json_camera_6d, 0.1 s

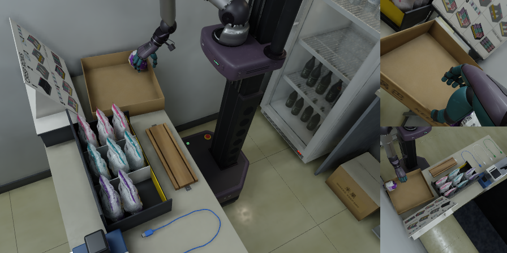R -216 -293 1442, -12 58 81, -88 31 -35, 66, tips 15 7 124, 21 87 125, 4 87 125, -12 88 122, -28 90 109. Base. Camera 1896, 8 -63 -77
{"arm": {"position": [-0.216, -0.293, 1.442], "rotation": [0.455, 0.754, -0.474, -0.883, 0.313, -0.350], "gripper": 0.066, "thumb": [0.015, 0.007, 0.124], "index": [0.021, 0.087, 0.125], "middle": [0.004, 0.087, 0.125], "ring": [-0.012, 0.088, 0.122], "little": [-0.028, 0.090, 0.109]}, "base": [0.000, 0.000, 0.000]}

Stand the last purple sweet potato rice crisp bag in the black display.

{"arm": {"position": [-0.212, -0.316, 1.412], "rotation": [0.455, 0.753, -0.475, -0.883, 0.314, -0.349], "gripper": 0.074, "thumb": [0.015, 0.001, 0.124], "index": [0.021, 0.092, 0.125], "middle": [0.004, 0.092, 0.125], "ring": [-0.012, 0.094, 0.122], "little": [-0.028, 0.094, 0.107]}, "base": [0.000, 0.000, 0.000]}
